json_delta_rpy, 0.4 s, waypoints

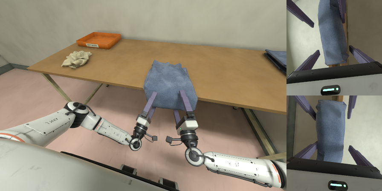R 513 -77 780, 95 28 10, -9 -2 100, 128. L 513 45 752, 92 -22 33, 32 -8 -94, 128. Base. Head 15 48. Camera 146 20 1185, 65 17 -74, 26 -97 0

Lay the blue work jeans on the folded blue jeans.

{"right": {"position": {"x": -4.0, "y": -0.6, "z": 7.1}, "rotation": {"roll": 0.9, "pitch": -3.3, "yaw": 0.0}}, "left": {"position": {"x": -6.6, "y": -2.3, "z": 22.0}, "rotation": {"roll": 0.0, "pitch": -0.7, "yaw": 0.0}}, "base": {"forward": 0.1, "left": 0.0, "turn_left": 0.0}, "head": {"pan": -0.1, "tilt": 0.0}}
